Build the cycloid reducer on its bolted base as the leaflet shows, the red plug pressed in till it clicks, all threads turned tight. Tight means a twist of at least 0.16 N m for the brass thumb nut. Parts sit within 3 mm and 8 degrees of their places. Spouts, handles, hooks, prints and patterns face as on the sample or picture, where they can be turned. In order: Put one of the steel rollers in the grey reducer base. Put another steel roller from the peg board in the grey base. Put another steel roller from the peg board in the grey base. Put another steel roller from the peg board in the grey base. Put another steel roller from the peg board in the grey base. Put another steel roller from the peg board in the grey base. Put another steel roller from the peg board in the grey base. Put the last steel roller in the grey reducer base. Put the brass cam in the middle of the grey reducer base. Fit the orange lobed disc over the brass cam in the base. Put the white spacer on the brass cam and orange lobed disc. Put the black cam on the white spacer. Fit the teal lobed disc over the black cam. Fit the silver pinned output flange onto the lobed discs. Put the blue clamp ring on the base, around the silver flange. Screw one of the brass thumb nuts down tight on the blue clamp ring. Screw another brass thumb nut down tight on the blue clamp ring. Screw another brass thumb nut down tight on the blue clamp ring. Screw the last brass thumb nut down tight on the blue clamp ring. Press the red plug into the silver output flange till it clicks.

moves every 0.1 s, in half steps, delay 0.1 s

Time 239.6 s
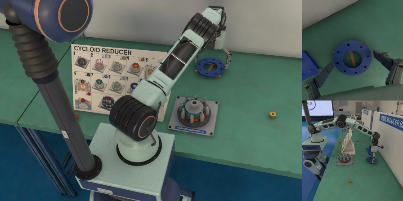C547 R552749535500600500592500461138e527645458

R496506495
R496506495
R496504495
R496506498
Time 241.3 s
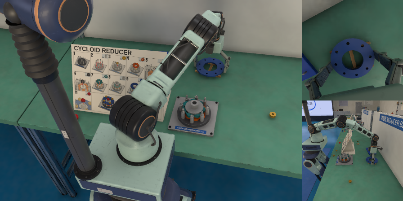C547 R551754534500600500592500461136e528646458

R500500500500500500490
R500500500500500500490
R500494500
R500472500
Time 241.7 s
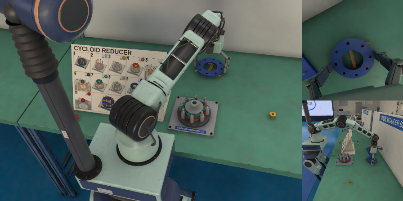C547 R551754534500600500592500461135e528646458

R498450491
R489434468501506502500e509432464
R478436441501514502500e508408447
R470446416500520500500e498398437
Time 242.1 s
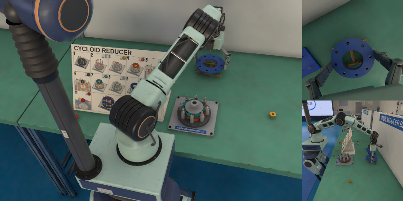C547 R550745531500600500591500459135e528637454

R463456401498524501500e488398435
R462458397498526501500e481406433
R462460394498526501500
R460466394497524503500
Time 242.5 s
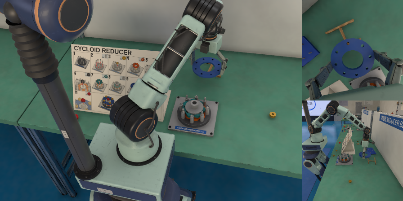C547 R543735511501600501583500444135e526615440

R461472392497524503500
R461482392498526501500
R461488392498526501500
R460492391498526501500
